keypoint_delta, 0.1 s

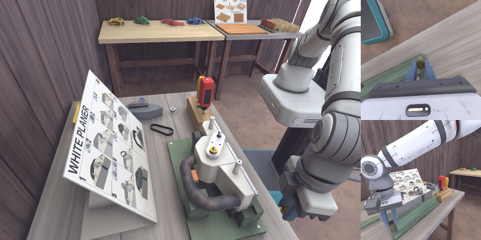R 260 421 213, 0 100 1, -14 1 -99, 21. Base. Camera 537, 3 63 78, 100 -4 0

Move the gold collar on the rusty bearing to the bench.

R515547476499501477502500519 B500500500
